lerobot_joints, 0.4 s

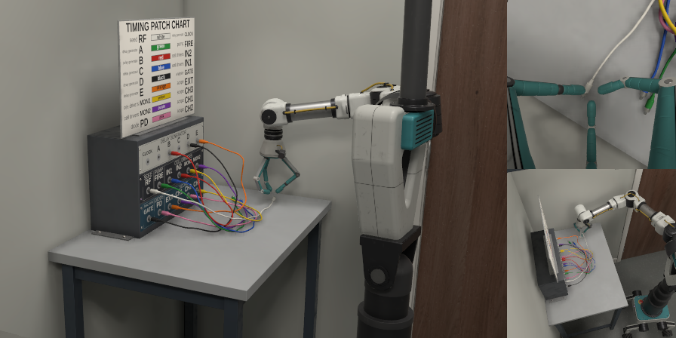R joints 83 65 -91 85 86 -81 1, 584 -511 10, -1 0 -100, 94 34 -1, 23, tips 0 -18 167, 16 9 167, -16 9 168. Torso joints 368. Base. Camera -414 1269 656, 50 -83 -26, -85 -52 2
{"j1.pos": 82.7, "j2.pos": 64.6, "j3.pos": -91.1, "j4.pos": 85.1, "j5.pos": 86.5, "j6.pos": -80.8, "j7.pos": 1.1, "grip.pos": 13, "thumb_x.pos": 0.0, "thumb_y.pos": -18.0, "thumb_z.pos": 167.5, "index_x.pos": 15.8, "index_y.pos": 9.3, "index_z.pos": 167.4, "middle_x.pos": -15.5, "middle_y.pos": 8.9, "middle_z.pos": 167.9, "t1.pos": 367.8, "forward.pos": 0.0, "left.pos": 0.0, "turn_left.pos": 0.0}

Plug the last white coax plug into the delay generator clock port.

{"j1.pos": 79.7, "j2.pos": 64.1, "j3.pos": -91.5, "j4.pos": 84.9, "j5.pos": 85.4, "j6.pos": -77.6, "j7.pos": 1.6, "grip.pos": 13, "thumb_x.pos": 0.0, "thumb_y.pos": -18.1, "thumb_z.pos": 167.4, "index_x.pos": 16.2, "index_y.pos": 9.0, "index_z.pos": 167.2, "middle_x.pos": -16.3, "middle_y.pos": 8.8, "middle_z.pos": 168.0, "t1.pos": 367.9, "forward.pos": 0.0, "left.pos": 0.1, "turn_left.pos": 0.0}
